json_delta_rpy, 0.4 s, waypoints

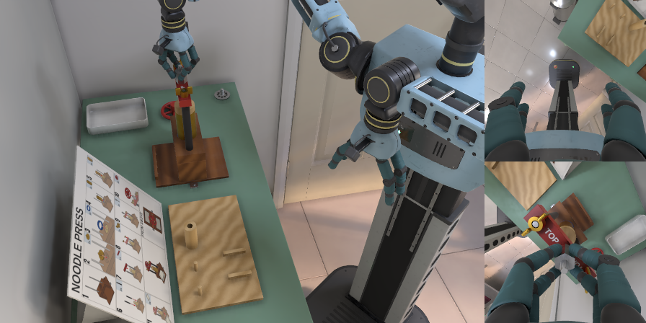R 260 -618 345, -3 1 -100, 32 -95 -2, 9, tips 18 -12 132, 19 13 131, -19 14 131, -19 -12 131. L 286 -14 412, 0 0 -100, 0 -100 0, 112, tips 19 66 131, 19 -66 131, -19 -66 131, -19 66 131. Base. Camera 906 263 1083, -50 -50 -71, -71 70 1

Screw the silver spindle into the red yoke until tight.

{"right": {"position": {"x": 0.1, "y": -0.4, "z": 0.4}, "rotation": {"roll": 0.1, "pitch": 0.0, "yaw": 0.8}, "grip": 0.04, "thumb": {"thumb_x": 0.0, "thumb_y": -1.7, "thumb_z": -0.1}, "index": {"index_x": 0.0, "index_y": -4.9, "index_z": -0.3}, "middle": {"middle_x": 0.0, "middle_y": -6.8, "middle_z": 0.1}, "ring": {"ring_x": 0.0, "ring_y": 2.7, "ring_z": -0.7}}, "left": {"position": {"x": 0.1, "y": 0.2, "z": 0.0}}, "base": {"forward": 0.0, "left": -0.2, "turn_left": 0.0}}
